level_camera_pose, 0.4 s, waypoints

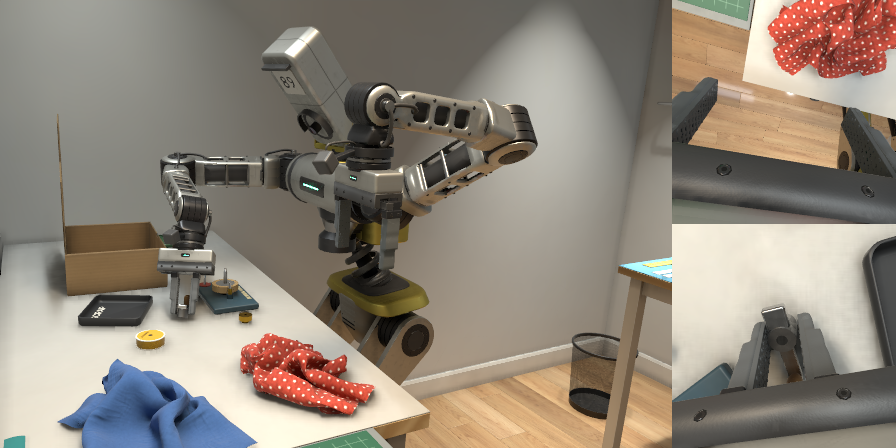R -292 456 1124, 2 89 -45, -100 0 -5, 25. L 51 229 823, 0 100 0, -50 0 87, 110. Base. Camera 477, 1 23 97, 100 -5 0
R427614531502589455400500495025 L513557456500600500450500587110 B500500500

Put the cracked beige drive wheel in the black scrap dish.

R429601534502591459400500496055
